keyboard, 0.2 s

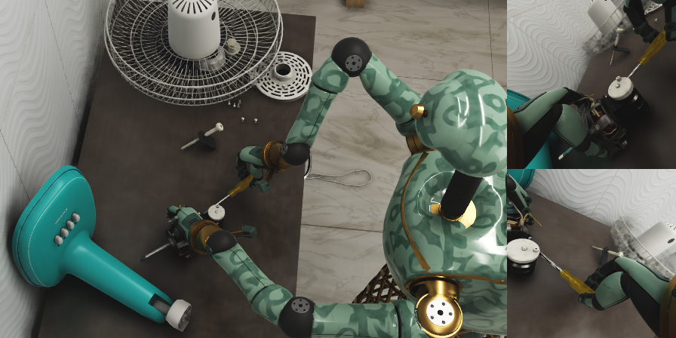R 35 1563 884, -7 99 -15, -66 7 75, 11, tips 12 26 105, 17 49 106, 4 50 105. L -88 1567 762, -12 99 12, 61 17 -78, 71, tips 3 1 103, 19 -84 106, 4 -81 105. Camera 1615, 3 86 50, 100 -3 0

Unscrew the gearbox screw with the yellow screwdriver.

R> a1 f1 w1 k11 l9 x10 L> x15
